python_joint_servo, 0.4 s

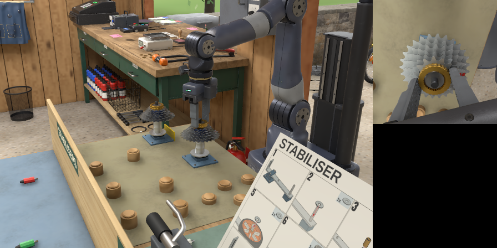R joints -7 13 86 0 81 70, 439 47 1012, 0 1 -100, -90 -44 0, 44. Torso joints 403. Base. Camera 988 1044 1457, -42 -83 -37, -89 45 -1
arm.servo_j([-0.118, 0.234, 1.501, 0.006, 1.406, 1.228])
arm.gripper.move(0.044)
torso.move(0.403)
base.move(0.000, 0.000, 0.000)

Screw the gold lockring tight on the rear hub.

arm.servo_j([-0.122, 0.237, 1.499, -0.004, 1.408, 2.073])
arm.gripper.move(0.033)
